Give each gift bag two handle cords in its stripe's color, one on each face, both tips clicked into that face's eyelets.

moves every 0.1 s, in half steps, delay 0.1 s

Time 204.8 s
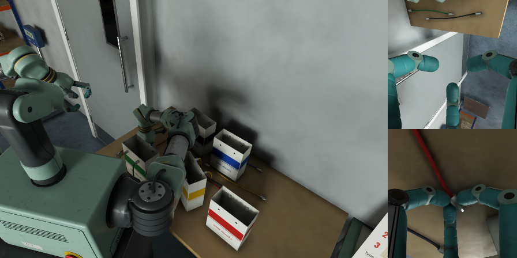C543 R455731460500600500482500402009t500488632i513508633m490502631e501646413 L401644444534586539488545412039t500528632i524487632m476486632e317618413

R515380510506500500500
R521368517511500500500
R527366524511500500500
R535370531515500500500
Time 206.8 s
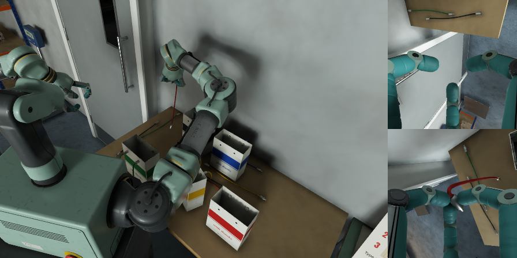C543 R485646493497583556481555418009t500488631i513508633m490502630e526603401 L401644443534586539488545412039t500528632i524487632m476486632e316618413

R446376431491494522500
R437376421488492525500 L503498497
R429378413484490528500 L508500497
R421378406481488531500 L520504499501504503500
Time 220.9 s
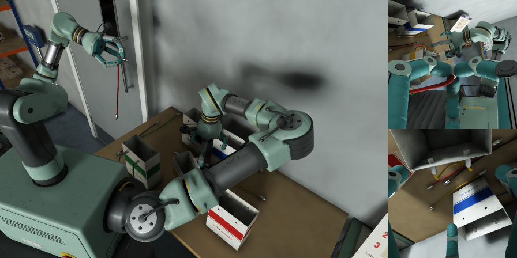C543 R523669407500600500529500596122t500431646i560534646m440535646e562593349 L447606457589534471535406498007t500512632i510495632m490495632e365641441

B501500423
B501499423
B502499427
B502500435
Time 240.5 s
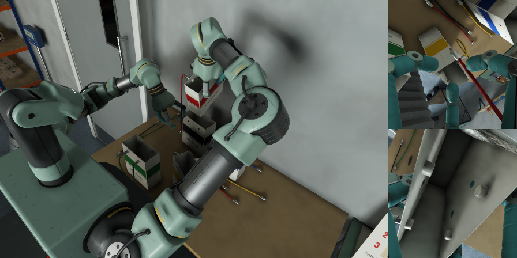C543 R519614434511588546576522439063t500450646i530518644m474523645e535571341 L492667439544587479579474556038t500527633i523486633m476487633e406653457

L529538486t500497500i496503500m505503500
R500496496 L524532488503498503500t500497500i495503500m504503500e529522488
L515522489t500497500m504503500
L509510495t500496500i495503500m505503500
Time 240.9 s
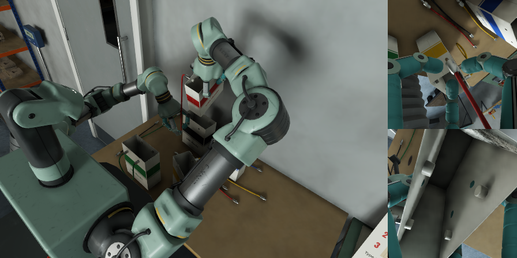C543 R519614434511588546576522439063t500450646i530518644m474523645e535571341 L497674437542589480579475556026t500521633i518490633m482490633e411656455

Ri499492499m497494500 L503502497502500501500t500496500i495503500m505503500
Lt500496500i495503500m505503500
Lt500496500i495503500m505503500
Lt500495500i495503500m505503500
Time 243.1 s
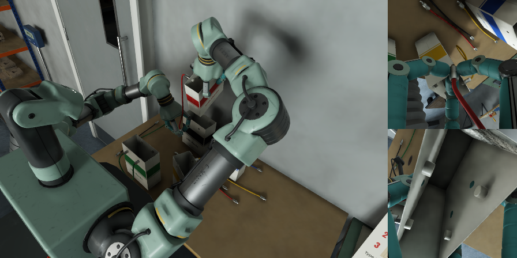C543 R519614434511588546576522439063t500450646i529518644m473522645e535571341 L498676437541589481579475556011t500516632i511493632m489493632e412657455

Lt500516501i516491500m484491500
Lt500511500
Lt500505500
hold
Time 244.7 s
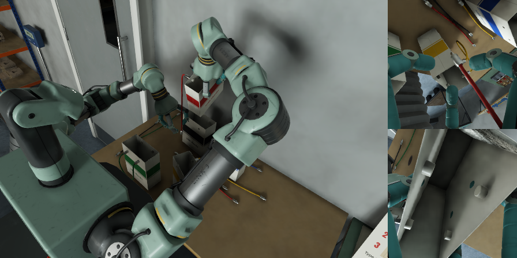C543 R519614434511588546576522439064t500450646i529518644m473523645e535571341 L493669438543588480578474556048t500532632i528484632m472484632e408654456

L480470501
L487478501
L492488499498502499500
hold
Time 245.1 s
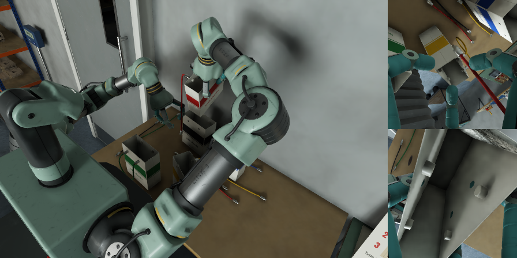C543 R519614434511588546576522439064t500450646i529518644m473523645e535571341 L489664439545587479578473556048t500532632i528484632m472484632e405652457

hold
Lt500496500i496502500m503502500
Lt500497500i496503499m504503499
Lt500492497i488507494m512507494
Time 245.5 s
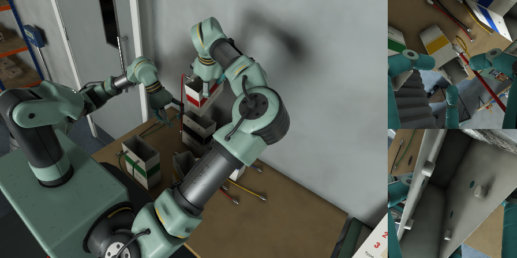C543 R519614434511588546576522439064t500450646i529518644m473523645e535571341 L489664439545587478578473556047t500531632i527484632m473484632e404652457

Lt500496499i498502499m502501499
Rm499496500 Lt500500501i502499502m499499502
hold
hold
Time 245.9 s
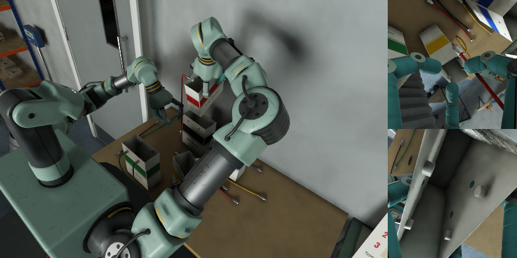C543 R519614434511588546576522439064t500450646i529518644m473523645e535571341 L489664439545587478578473556035t500526631i522488631m478487630e404652457

L504502495
L509508493502500501500t500496500i496502500m503502500
L518520492503498503500t500495500m504503500
L525530491t500495500i496502500
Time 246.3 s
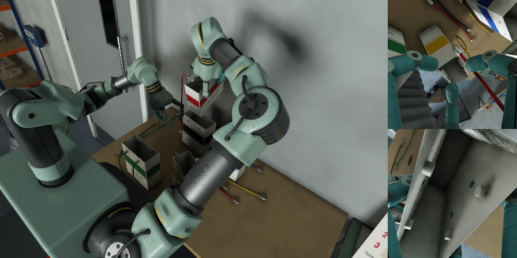C543 R519614434511588546576522439064t500450646i529518644m473523645e535571341 L489664439545587478578473556038t500527633i524486633m477486632e405652457

L532538489502498505500t500497500i496502500m504502500
L533540487503500503500t500497500i496502500m504502500
L530536489505500504500i496503500m504502500
L525530491503500503500t500497500i496503500m504502500
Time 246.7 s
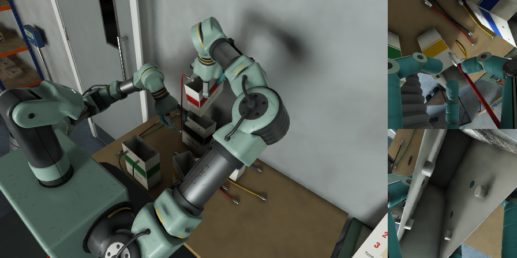C543 R519614434511588546576522439064t500450646i529518644m473523645e535571341 L494671437543588480579475556027t500521633i519489633m482489632e409655456

L516518491t500496500i496503500m504502500
L509508495t500496500i496502500m504502500
L501500496502500501500t500496500i496502500m504503500
Lt500496500i496502500m504503500
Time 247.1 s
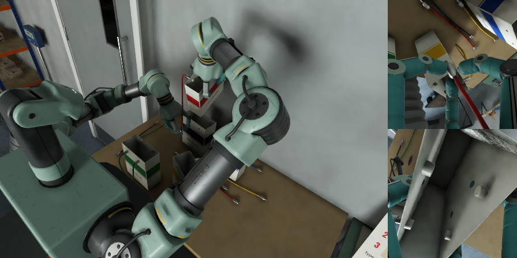C543 R519614434511588546576522439064t500450646i529518644m473523645e535571341 L498675436541589481579475556017t500517633i514492633m486492632e412656455

L499498497t500496500i496502500m504503500
Lt500501500i496502500m499500500
Lt500500499i499500499m501501499
Lt500492495i492505493m510506493
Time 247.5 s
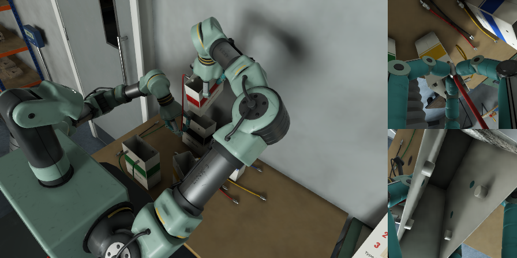C543 R519614434511588546576522439064t500450646i529518644m473523645e535571341 L498675437541589481579475556010t500515633i510494633m489493633e412656455

Lt500485490i484509486m518510485
Lt500484489i482510484m520512482
Lt500488492i486508488m516510486
hold
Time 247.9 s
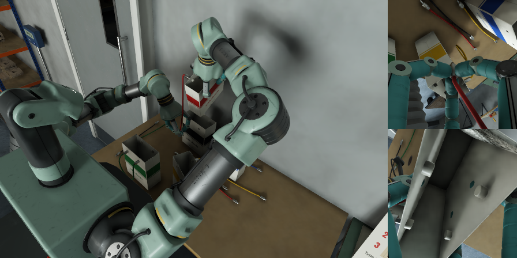C543 R519614434511588546576522439064t500450646i529518644m473523645e535571341 L498675437541589481579475556007t500512632i509495631m490494632e412656455

hold
L492490503501504496500
L482480512501510492500
L462460530505522483500
L445442545508534475500e430490513
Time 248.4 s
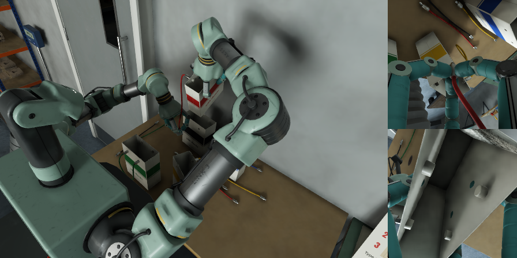C543 R520614434511588546576522439064t500450646i529518644m473523645e535571341 L496674438543588480580473553007t500512632i509495631m490494632e411656455

L433422559514546465500e419484513
L432410563517554457500i485509487m517512485
L446400558525558450500t500486490i483510484m519513482
Ri498492498m499497500 L466392547529562445500t500485488i481511482m521514479
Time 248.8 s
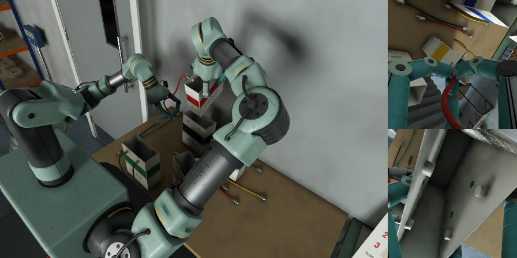C543 R519614434511588546576522439064t500450646i529518644m473523645e535571341 L486661448554580474583452527007t500512632i509495631m490494632e398653457

L491386533537564440500t500484488i480511481m522514478
L507382526542566437500
L517380522548562433500t500483487i479512479
L519380518551558432500
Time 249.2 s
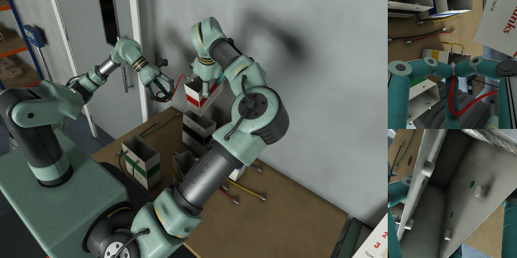C543 R519614434511588546576522439064t500450646i529518644m473523645e535571341 L484641454569564466563424485007t500512632i509495631m490494632e391648459

L523382513552552430500t500486490i482510484m519512483e535482503
L525388508551546432500t500488492i485509487m517510486
L535400499548538440500
L543410489545530447500
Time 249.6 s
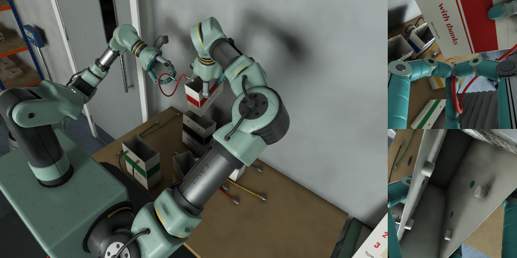C543 R519614434511588546576522439064t500450646i529518644m473523645e535571341 L489621457579545459519418447007t500512632i509495632m490494632e395644460

L554418479542524454500
L559426472539520457500
L559432470535518462500
L552440471531514465500
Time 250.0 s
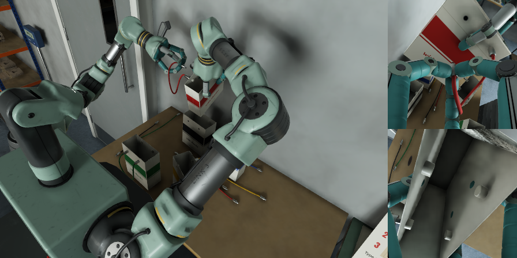C543 R519614434511588546576522439064t500450646i529518644m473523645e535571341 L498607454584533456488432427007t500512632i509495632m490494632e404640460

L541450478526510474500
L528464483519506480500
L515478489
hold
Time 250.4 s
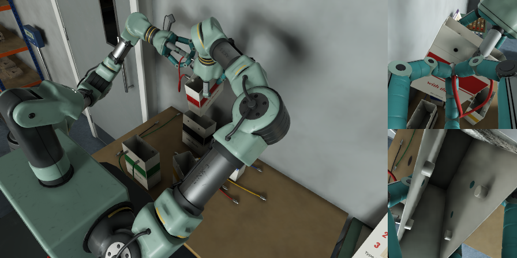C543 R519614434511588546576522439064t500450646i529518644m473523645e535571341 L505599451586526455474447419007t500512632i509495632m490494632e412637459

hold
hold
hold
hold
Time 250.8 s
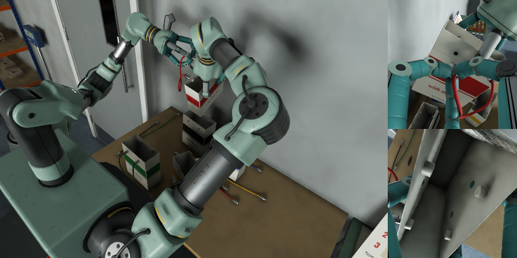C543 R519614434511588546576522439064t500450646i529518644m473523645e535571341 L505598451586525455473447419007t500512632i509495632m490494632e413637458

hold
hold
hold
hold
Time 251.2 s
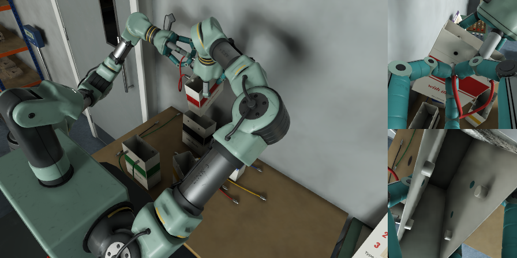C543 R519614434511588546576522439064t500450646i529518644m473523645e535571341 L505598451586525455474447419007t500512632i509495632m490494632e413637458

hold
L500498496500502500500
L502498494500506500500
L507498492500510500500
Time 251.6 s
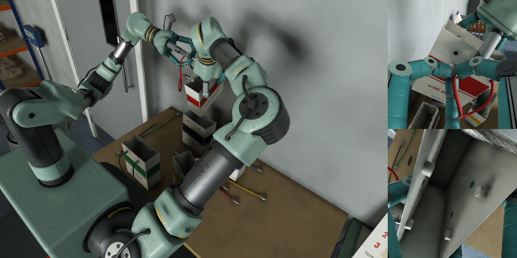C543 R519614434511588546576522439064t500450646i529518644m473523645e535571341 L505599451586525455473447419007t500512632i509495632m490494632e413637459

L511498489498514499500
L513498488496516500500
L513498488496516500500
L513498488496516500500
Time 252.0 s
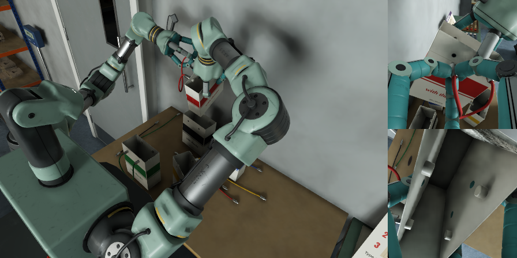C543 R519614434511588546576522439064t500450646i529518644m473523645e535571341 L507599450582524448467446423007t500512632i509495632m490494632e415636458

L513500488496516499500
L511500489496514499500
L511500489498510499500
L508498490
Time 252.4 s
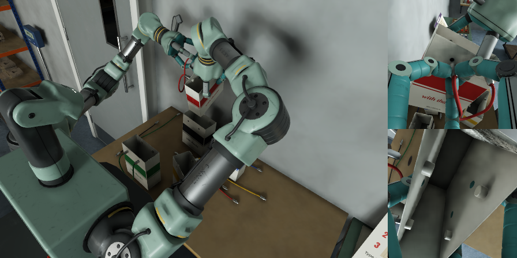C543 R519614434511588546576522439064t500450646i529518644m473523645e535571341 L509599448577523440460444428007t500512632i509495632m490494632e420634457

L508498490500502500500
L506498490
L506500490
hold
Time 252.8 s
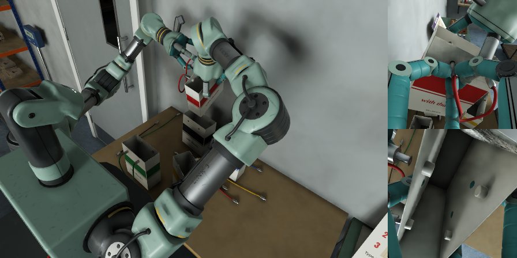C543 R519614434511588546576522439064t500451646i529518644m473523645e535571341 L511599448576523439458444428007t500512632i509495632m490494632e421633457

L503500493
Lt500487491i483510486m518511485
Lt500485489i481511483m520512482
Lt500483488i480512481m522513480
Lt500483487i479512479m523514478
hold
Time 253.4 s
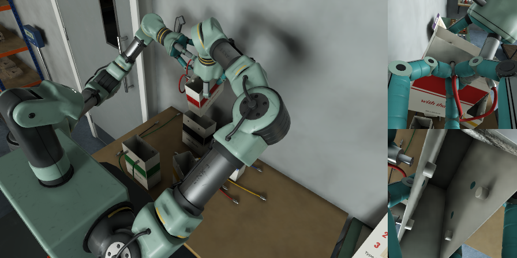C543 R519614434511588546576523439064t500451646i529519644m473524645e535571341 L511599447576522439458444428007t500512632i509495632m490494632e422634456

hold
R499496497499498497500t500513498i499490499 L503498493
R501496498499496497500 L506498491
R503494497498492495500 L510500487
R505494498499488493500 L515500484
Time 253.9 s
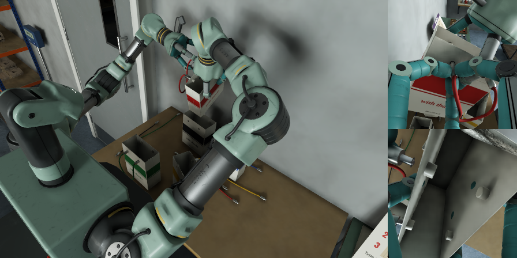C543 R520614434511588545576522439064t500452646i529520645m473524645e535571341 L511599447576522439458444428007t500512632i509495632m490494632e422634456

R505494498497484490500 L518502481
R504494500497482490500 L521504480
R502492501497482490500i499486498m501494499 L522504478
R501492503497484490500 L524506477
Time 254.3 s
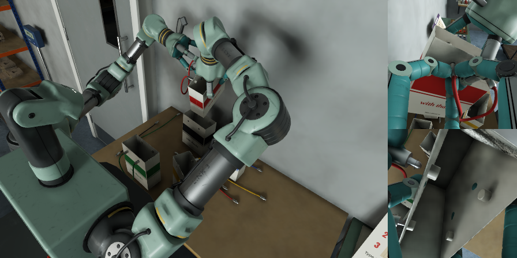C543 R521614434511589545581518444065t500453646i528523644m471525646e536571340 L513600446576522439458444428007t500512632i509495631m490494632e423634456

R497492501497486490500 L525504476
R495494502499488491500 L522506477
Rm503493500 L517504479
L513504484
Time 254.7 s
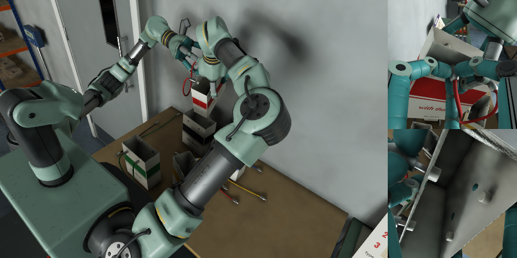C543 R523613434511589545585514450065t500454646i528524644m471526646e536572340 L516600444576522439458444428007t500512632i509495631m490493632e425634455

R489492500m505494499
hold
hold
hold
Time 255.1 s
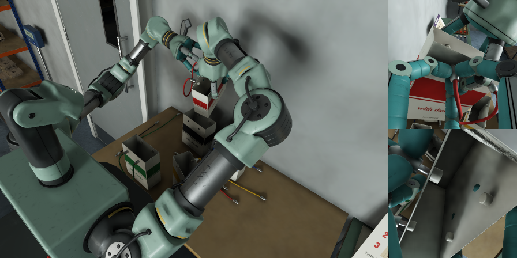C543 R523613434512588545586514451066t500455646i528525644m470527646e536572340 L516600444576522439459444428007t500512632i509495631m490493632e425634455

hold
hold
Rt500509499m506494499
hold
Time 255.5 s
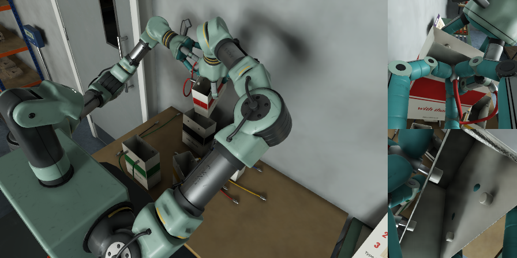C543 R523613434512588545586514451066t500454646i528525644m470527646e536572340 L516600444576522439459444428007t500512632i509495631m490493632e425634455

hold
L510504487
L512504486
Rm507494499 L513504484
hold
Rt500507499i496488499m505486498
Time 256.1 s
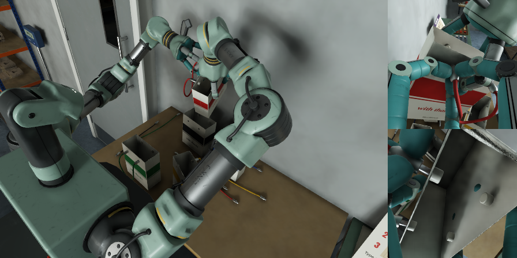C543 R523613434512588545586514451067t500455646i528526644m471528646e536572340 L517600443576522439459444428007t500512632i509495631m490493632e426634455

R487492501499498497500 L507504488
L502502490
R485494500500502500500m507489498 L493500497e510502497
R485494500500506500500 L486498503e503502499
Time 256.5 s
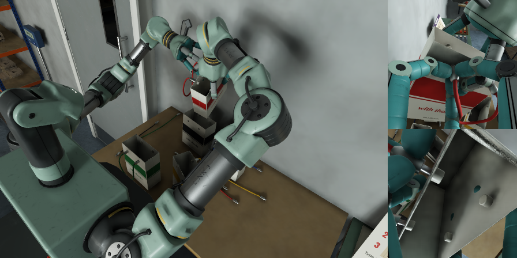C543 R523613434511588545586514451067t500454646i526526644m468525646e536572340 L517600444576522439459444428007t500512632i509495631m490493632e425634455

R486496498501508503500t500509499i500488499m508491498 L480496507
R490496498501508503500 L479494509
L483494506
R497496497i497493499m504494499 L490494504t500485489i482510484m520512481
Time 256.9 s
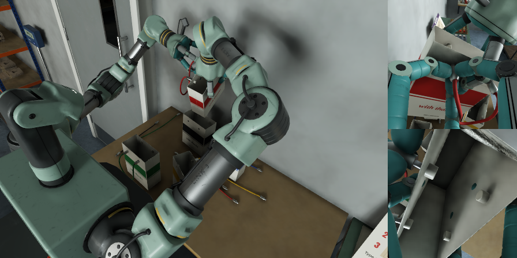C543 R521613435512588546583516447065t500451647i528521644m471523645e535571341 L514600445576523439458444428007t500512632i509495631m490493633e424635455

Lt500487491i484509487m517511485
Lt500485490i482510485m519512483
Lt500484488i480511482m521513480
Lt500482486i478512479m523514477
Ri496495499m502494499
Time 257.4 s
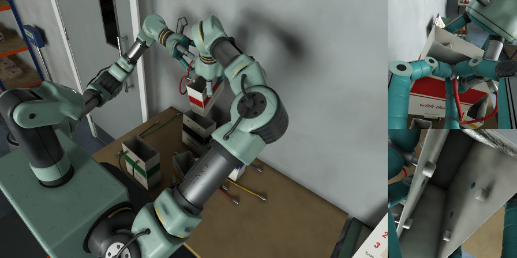C543 R521613435512588545583516447064t500451647i528520644m472523645e534571341 L513600446576523439458444428006t500512632i508495632m490493633e424634456

hold
Lt500489491i486508486m516510484
L497498497t500504497i503498496m499501495
Lt500518501i517490500m484492499
Ri497496499m501493500 Lt500521503i520488502m481490501
L497496497t500517503i518490503m482490502
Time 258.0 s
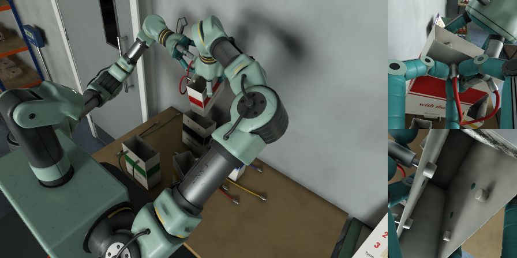C543 R521613435512588545583516447064t500451647i528521644m472523645e534571341 L513600446576523439458444428024t500523632i516491630m483490631e424635456

Lt500506501i508495501m492496501
Lt500500499i502499500m498499500
hold
Lt500499499
hold
L497496497
L494496498
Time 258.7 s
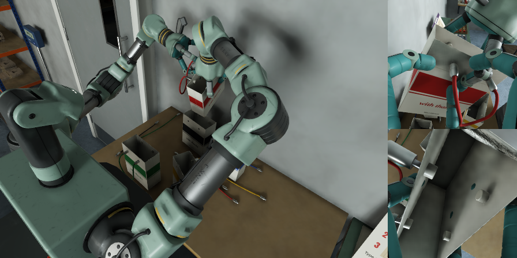C543 R521613435512588545583516447064t500451647i527521644m471523646e535571341 L513600446576523439458444428048t500532633i528484632m472484633e423634456

R502498494 L480494507
R503498493 L464492516
R512500486 L445496523506500500500
R522500478498496499500 L435502523512500503500
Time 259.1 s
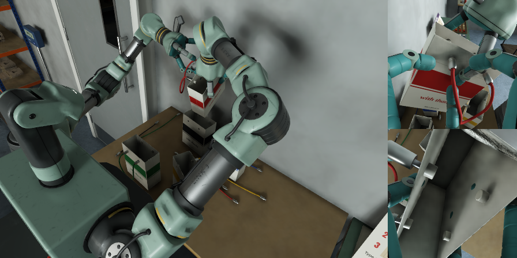C543 R521613434512588545583516447064t500451647i527521644m471523646e535571341 L509599448576523439458444428048t500532633i528484632m472484633e421634456

R536500458493488495500 L426522511530498506500
R545502436489476491500 L423544497548498509500
R548500412482460486500 L419570482572500514500
R544498395475446481500 L412588473585502519500
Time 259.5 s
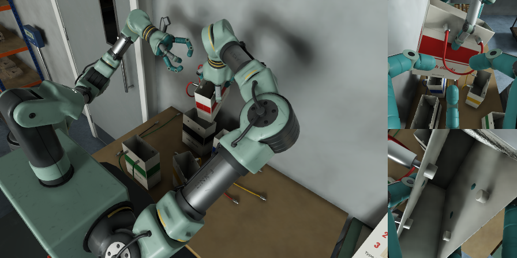C543 R527614428511590542588511453064t500451647i527521644m471523646e539572336 L496605451576536445461458418048t500532633i528484632m472484633e410633459

R542496385471434480500 L407598469594504523500
R538496379469428481500 L403604468597506526500t500498500i497502500m503502500
R538498379470426484500 L404604470598510529500i497502499m503502499e407478495
R540502380469426485500 L407604469595512532500t500493497i490506495m511506495
